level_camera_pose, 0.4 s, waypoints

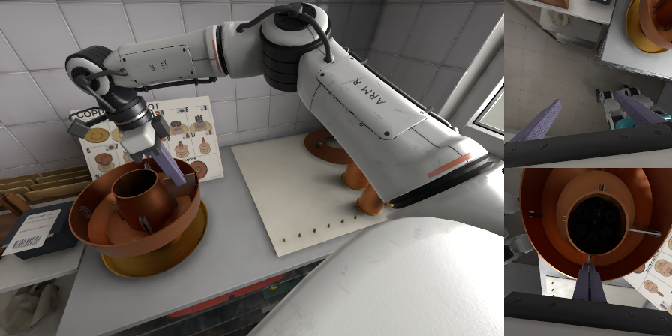R -182 329 351, 23 97 8, -32 0 95, 2. L -390 239 -68, 0 100 0, 77 0 64, 128. Base. Head -40 40. Camera 1368, 0 64 77, 100 0 0
R455582338523597508468500595002 L402560233500600500577500564128 B500500500 E500500

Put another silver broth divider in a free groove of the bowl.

R455590338522597508468500595000
